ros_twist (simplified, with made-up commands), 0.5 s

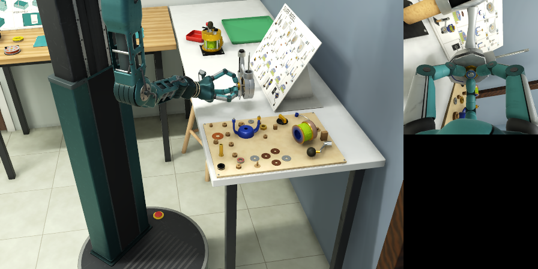R 186 415 94, 73 68 0, 48 -52 71, 20, tips 0 -19 138, 18 10 139, -13 7 135. Base. Camera 909 -819 883, -48 66 -57, 82 57 -3

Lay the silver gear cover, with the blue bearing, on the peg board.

twist: {linear: {x: -0.040, y: -0.042, z: 0.000}, angular: {x: -0.03, y: 0.08, z: -0.06}}
gripper: {position: 0.005}
thumb: {thumb_x: 0.000, thumb_y: -0.024, thumb_z: 0.021}
index: {index_x: 0.030, index_y: 0.016, index_z: 0.034}
middle: {middle_x: -0.030, middle_y: 0.017, middle_z: 0.030}
cmd_vel: {linear: {x: 0.000, y: 0.000}, angular: {z: 0.000}}
